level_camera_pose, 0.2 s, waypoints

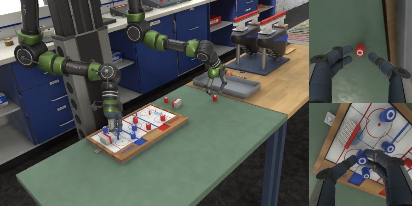R -224 628 1010, 1 100 7, 13 -7 99, 11, tips 0 -14 145, 12 14 146, -12 13 146. L 239 648 1317, -6 100 -2, 92 7 39, 31, tips 0 25 145, 12 -23 147, -12 -24 146. Base. Camera 693, -5 46 89, 99 10 0
R444657502501600507513493599011t500500500i500500500m500500500 L560662579494600498592507539031t500500500i500500500m500500500 B500500500

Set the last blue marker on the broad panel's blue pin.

R444658502501600507513493599000t500510496i500490497m500491497 L560664579
